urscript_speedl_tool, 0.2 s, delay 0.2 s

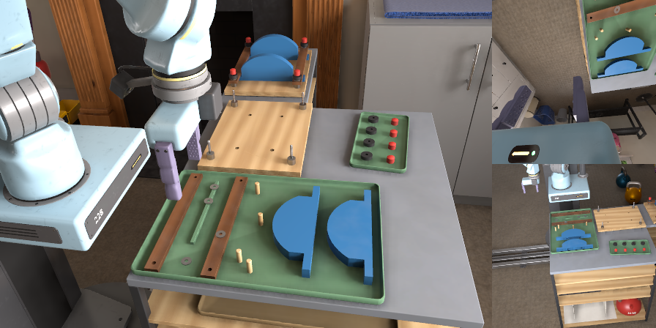R -91 328 494, 0 100 0, 21 0 98, 72. Base. Camera 654, -4 58 82, 100 6 0

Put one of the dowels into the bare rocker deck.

speedl(in_tool([0.000, 0.000, 0.113, 0.00, 0.00, 0.00]), a=5)
rq_move(0)
set_base([0.000, 0.000, 0.00])
